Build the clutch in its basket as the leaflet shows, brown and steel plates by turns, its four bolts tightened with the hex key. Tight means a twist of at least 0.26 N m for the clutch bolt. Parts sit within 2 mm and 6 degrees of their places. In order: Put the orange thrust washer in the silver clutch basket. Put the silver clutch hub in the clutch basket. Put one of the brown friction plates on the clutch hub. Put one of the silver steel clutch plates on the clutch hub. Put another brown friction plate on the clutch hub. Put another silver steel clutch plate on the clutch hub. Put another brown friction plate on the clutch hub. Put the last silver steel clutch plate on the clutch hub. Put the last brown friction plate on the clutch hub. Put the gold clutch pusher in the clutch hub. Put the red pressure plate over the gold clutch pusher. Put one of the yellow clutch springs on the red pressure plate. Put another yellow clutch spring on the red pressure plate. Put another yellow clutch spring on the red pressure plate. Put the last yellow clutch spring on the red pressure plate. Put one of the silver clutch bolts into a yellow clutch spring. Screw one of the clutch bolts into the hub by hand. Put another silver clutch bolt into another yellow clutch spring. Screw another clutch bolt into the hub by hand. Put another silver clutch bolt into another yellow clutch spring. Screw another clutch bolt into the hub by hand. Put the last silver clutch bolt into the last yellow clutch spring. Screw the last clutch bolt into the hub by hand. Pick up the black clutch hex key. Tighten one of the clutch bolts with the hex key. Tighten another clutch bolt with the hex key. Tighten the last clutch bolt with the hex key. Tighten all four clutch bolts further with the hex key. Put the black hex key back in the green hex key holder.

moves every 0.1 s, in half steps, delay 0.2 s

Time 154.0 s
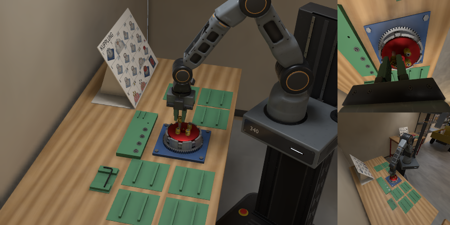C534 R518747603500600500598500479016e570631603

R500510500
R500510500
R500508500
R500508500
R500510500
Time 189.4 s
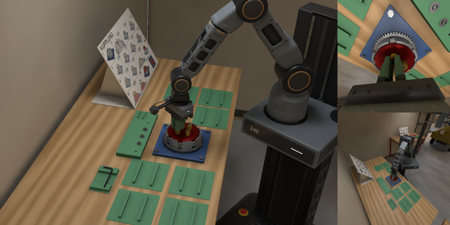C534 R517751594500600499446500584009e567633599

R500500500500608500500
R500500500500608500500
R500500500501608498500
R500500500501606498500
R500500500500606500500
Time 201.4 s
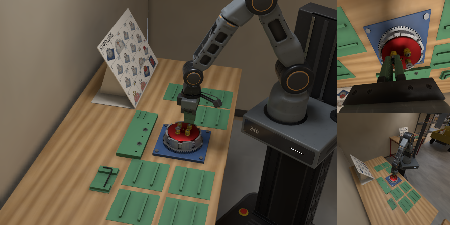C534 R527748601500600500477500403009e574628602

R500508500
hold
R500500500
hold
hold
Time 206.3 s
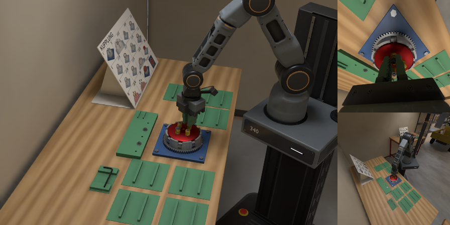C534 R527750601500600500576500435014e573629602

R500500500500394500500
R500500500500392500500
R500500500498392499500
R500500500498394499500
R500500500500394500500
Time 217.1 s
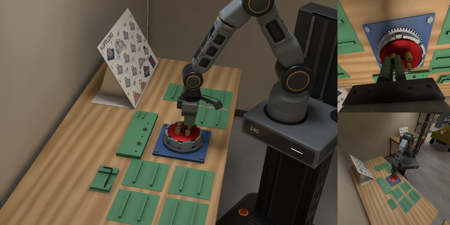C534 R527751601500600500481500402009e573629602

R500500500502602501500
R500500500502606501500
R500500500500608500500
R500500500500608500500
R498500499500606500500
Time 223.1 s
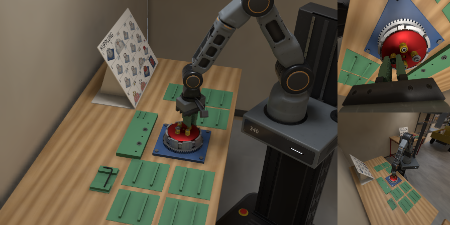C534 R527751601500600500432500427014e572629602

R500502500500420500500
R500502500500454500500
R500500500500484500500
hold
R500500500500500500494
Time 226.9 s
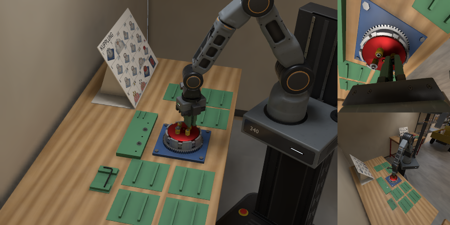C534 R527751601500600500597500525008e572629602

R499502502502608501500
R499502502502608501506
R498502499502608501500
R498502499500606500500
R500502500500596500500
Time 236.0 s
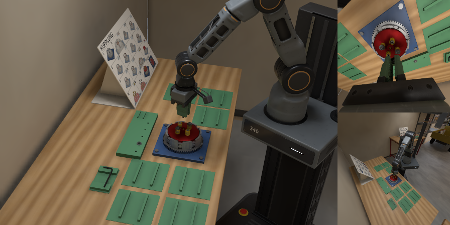C534 R522736594500600501459500409008e580625600

R508548495
R503540499500496500500
R502522501
hold
R500500500
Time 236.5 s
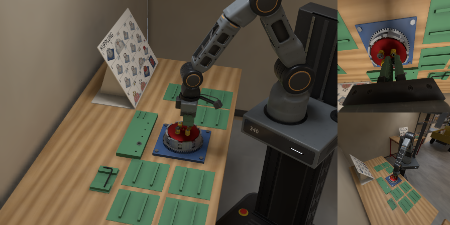C534 R526745592500600500487500401008e577627598

hold
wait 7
R500508500
R500514500
R498510499
hold
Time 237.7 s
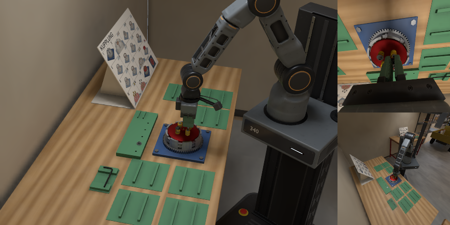C534 R526746592500600500486500401008e575628598

R500500500
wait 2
R502504501
R502508501
R500510500
R500510500
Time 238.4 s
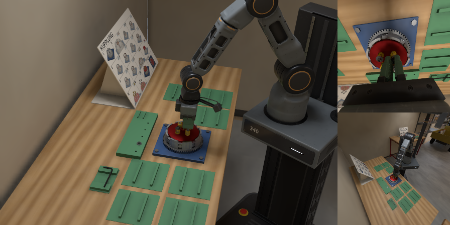C534 R526748592500600500486500401008e574629598

R500510500
R500510500
R500506500
R500500500
hold
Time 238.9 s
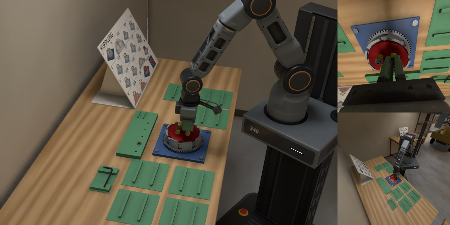C534 R525750592500600500486500401008e572630598

hold
hold
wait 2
R500500500500534500500
R500500500500568500500
R500500500502590501500
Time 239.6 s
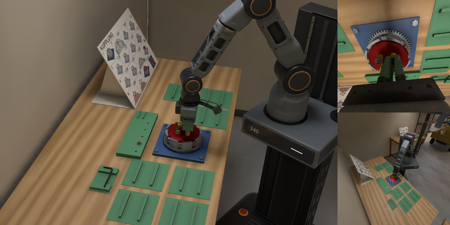C534 R525750592500600500476500403008e572630598

R500500500503600499500
R500500500501604498500
R500500500500606500500
R500500500502606501500
R498500499502606501500
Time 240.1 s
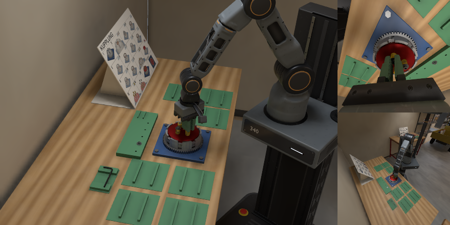C534 R525750592500600500412500452008e572630598

R498500499502606501500
R498500499500606500500
R498500499500606500500
R498500499502606501500
R498500499502606501500
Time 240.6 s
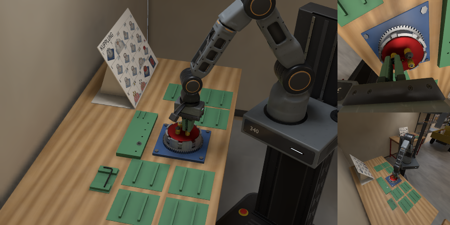C534 R525750592500600500412500548008e572630598

R497500501500606500500
R497500501500606500500
R499500502502606501500
R499500502502606501500
R500502500502606501500
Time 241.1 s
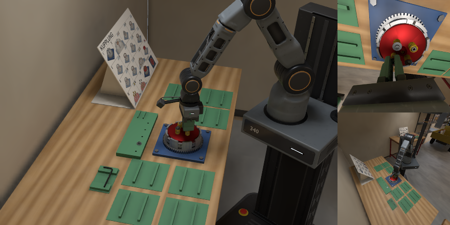C534 R525750592500600500494500600008e572630598

R500502500502606501500
R499500502500606500500
R499500502500606500500
R499502502502606501500
R500502500502604501500
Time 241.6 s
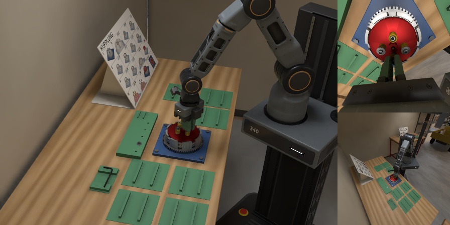C534 R525750592501600500581500559008e572630598

R500502500502604501500
R500500500502606501500
R500500500502606501500
R500500500502606501500
R500500500502604501500
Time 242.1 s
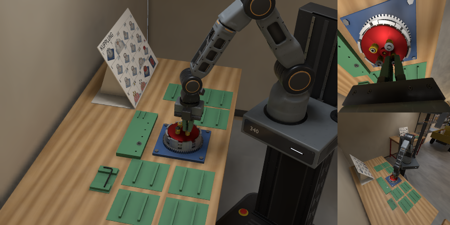C534 R525750592500600500589500454008e572630598

R500500500500594500500
R500500500500580500505
R500502500500548500500
hold
hold
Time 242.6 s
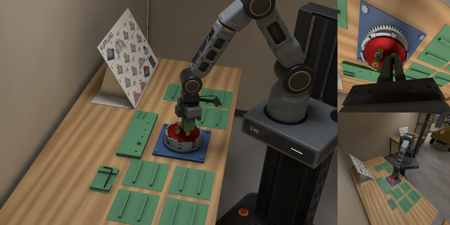C534 R525750592500600500532500405013e572630598

R500498500500494500500
R500498500500466500500
R500498500500434500500
R500498500500412500500
R500500500500398500500
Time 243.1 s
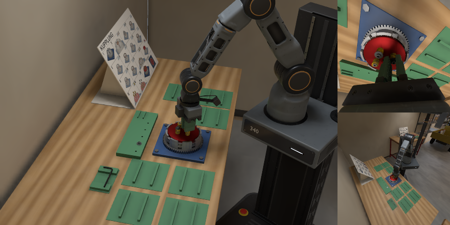C534 R525750592500600500547500412013e572630598

R499500502498394499500
R499500502498394499500
R500500500498392499500
R501500498498392499500
R500500500499394502500
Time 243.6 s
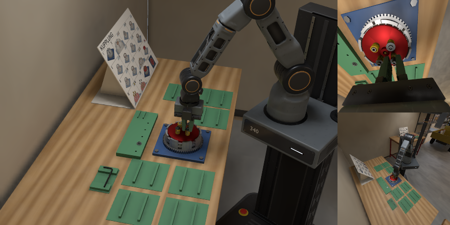C534 R525750592500600500600500499013e572630598

R500500500499394502500
R500500500498392499500
R498500499498392499500
R498500499500394500500
R500500500500392500500
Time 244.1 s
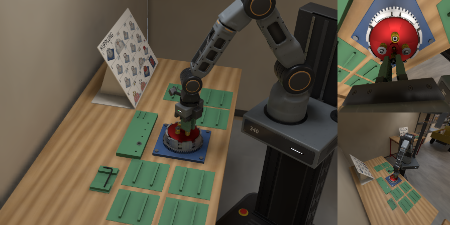C534 R525750592500600500553500585013e572630598

R500500500500392500500
R500500500498394499500
R500500500498394499500
R500500500500392500500
R500500500500392500500
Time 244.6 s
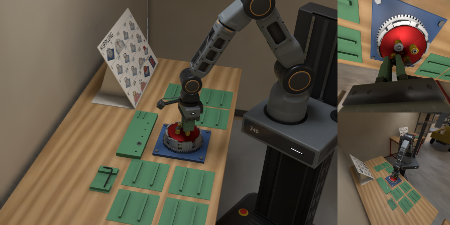C534 R525750592500600500456500590013e572630598

R501500498500394500500
R500500500498394499500
R500500500498392499500
R500500500500392500500
R502500501499392502500
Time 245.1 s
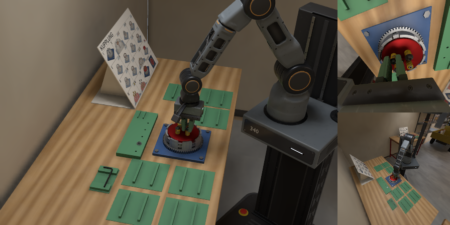C534 R525750592500600500402500520013e572630598

R502500501498394499500
R500500500498394499500
R500500500500392500500
R500500500500394500500
R500500500498404499500
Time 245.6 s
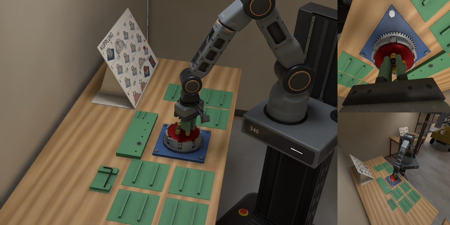C534 R525750592500600500440500420013e572630598

R500502500498420499500
R500500500500454500500
hold
R500500500500498500500
R500500500500500500494
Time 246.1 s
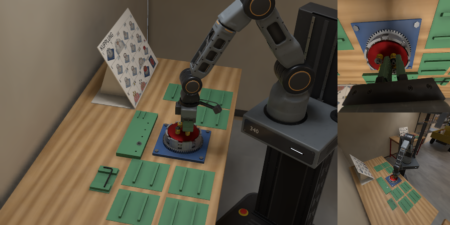C534 R525750592500600500493500400013e572630598

hold
R500500500
hold
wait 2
R500500500500534500500
R500500500500570500500
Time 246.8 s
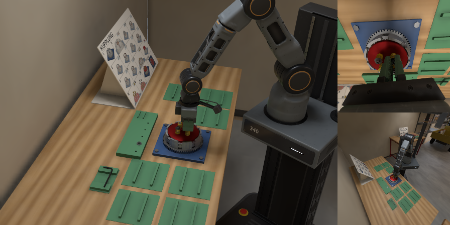C534 R525750592500600500493500400009e572630598

R500500500500590500500
R500500500502602501500
R500500500502606501500
R500500500502606501500
R500500500500608500500
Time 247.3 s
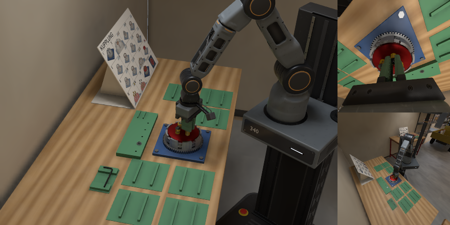C534 R525750592500600500435500424009e572630598

R500500500500608500500
R500500500500606500500
R498500499503606499500
R498500499503608499500
R498500499500608500500
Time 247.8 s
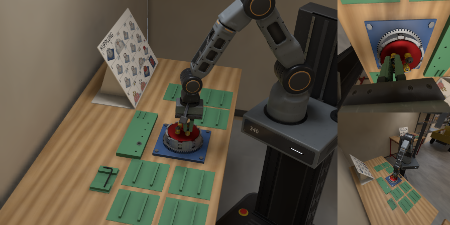C534 R525750592500600500403500525009e572630598

R500500500500606500500
R498502499502606501500
R498502499502608501500
R497500501500608500500
R499500502500606500500
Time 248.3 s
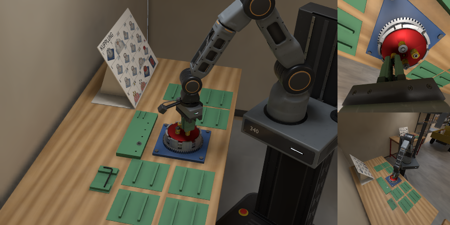C534 R525750592500600500470500595009e572630598

R499502502502606501500
R500502500502608501500
R500502500502608501500
R499502502502608501500
R499502502500606500500
